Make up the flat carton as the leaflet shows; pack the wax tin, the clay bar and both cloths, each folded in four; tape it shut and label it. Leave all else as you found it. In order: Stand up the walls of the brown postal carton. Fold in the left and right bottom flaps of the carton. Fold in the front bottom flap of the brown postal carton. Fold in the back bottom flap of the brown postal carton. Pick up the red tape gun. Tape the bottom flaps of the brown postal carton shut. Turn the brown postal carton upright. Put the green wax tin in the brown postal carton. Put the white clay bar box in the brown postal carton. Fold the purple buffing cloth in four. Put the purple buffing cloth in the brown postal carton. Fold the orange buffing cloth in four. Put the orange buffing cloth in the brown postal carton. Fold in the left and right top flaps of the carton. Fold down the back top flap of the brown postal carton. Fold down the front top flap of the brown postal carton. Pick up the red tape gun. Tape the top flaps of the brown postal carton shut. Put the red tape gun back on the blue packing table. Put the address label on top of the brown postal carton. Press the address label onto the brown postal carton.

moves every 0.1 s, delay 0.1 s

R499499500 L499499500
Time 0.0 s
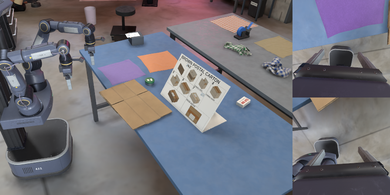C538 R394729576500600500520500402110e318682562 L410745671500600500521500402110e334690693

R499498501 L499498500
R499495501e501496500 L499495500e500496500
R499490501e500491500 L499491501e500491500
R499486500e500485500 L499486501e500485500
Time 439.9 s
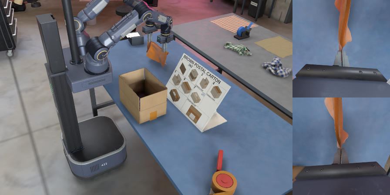C538 R538737692500600500584500555002e498642634 L512737732500600501416501445003e449635709

hold
hold
hold
hold
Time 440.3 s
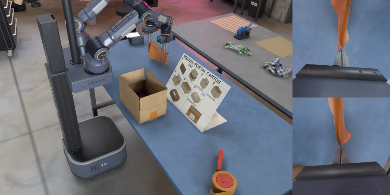C538 R538737692500600500584500555002e498642634 L512736732500600501416501445003e449635709

hold
hold
hold
hold
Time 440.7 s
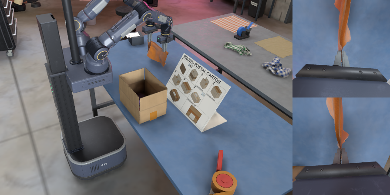C538 R538737692500600500584500555002e498642634 L512736732500600501416501445003e449635709

hold
hold
hold
hold
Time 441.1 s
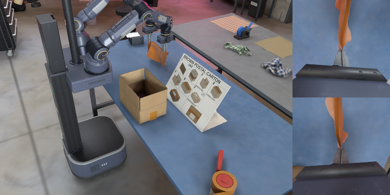C538 R538737692500600500584500555002e498642634 L512736732500600501416501445003e449635709

hold
hold
hold
hold
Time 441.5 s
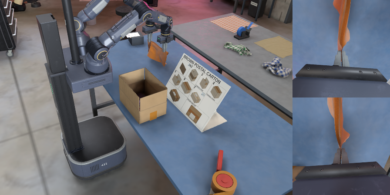C538 R538737692500600500584500555002e498642634 L512736732500600501416501445003e449635709

hold
hold
hold
hold
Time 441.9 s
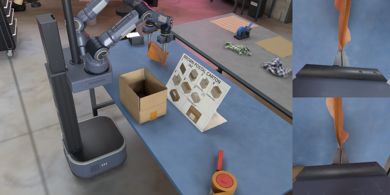C538 R538737692500600500584500555002e498642634 L512736732500600501416501445003e449635709

hold
hold
hold
hold
